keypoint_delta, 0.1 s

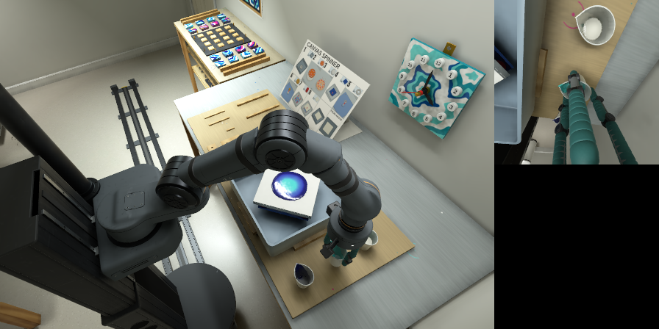R 197 826 319, 0 100 0, 100 0 -7, 50. Base. Camera 1737, -7 77 63, 100 9 0

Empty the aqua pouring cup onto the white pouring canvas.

R499519501505500499496499499 B500500500
